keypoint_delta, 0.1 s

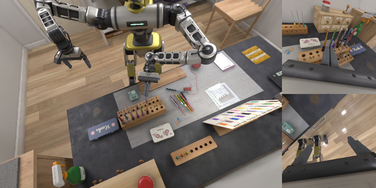R -419 581 525, 0 100 0, -100 0 6, 110. L -38 666 363, -17 37 -91, -98 -3 18, 1. Base. Camera 835, -9 87 48, 99 10 0

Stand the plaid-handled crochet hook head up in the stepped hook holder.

R500500500 L494511500500485496491484497 B500500500
